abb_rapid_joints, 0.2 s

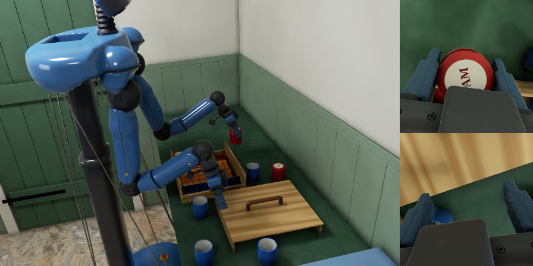R joints 11 -12 134 2 -108 -6, 384 -270 153, 25 -2 -97, -9 -100 0, 91. L joints 3 9 113 0 -96 0, 558 238 173, 42 2 -91, 4 -100 0, 64. Torso joints 729. Base. Camera 231 -1323 955, 7 90 -44, 99 -12 -8
T_ROB_R: MoveAbsJ [11.4,-11.6,134.0,1.8,-107.7,-5.5], vmax, fine, tool0;
T_ROB_R: g_MoveTo 90.9;
T_ROB_L: MoveAbsJ [2.7,9.0,112.7,0.2,-96.5,-0.5], vmax, fine, tool0;
T_ROB_L: g_MoveTo 64.4;
Set_torso [728.6];
Set_base [0.0,0.0,0.0];

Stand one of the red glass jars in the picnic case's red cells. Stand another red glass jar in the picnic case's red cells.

T_ROB_R: MoveAbsJ [11.5,-11.7,134.1,1.8,-107.6,-5.6], vmax, fine, tool0;
T_ROB_L: MoveAbsJ [4.5,2.1,121.3,0.5,-98.1,-1.1], vmax, fine, tool0;
T_ROB_L: g_MoveTo 56.9;
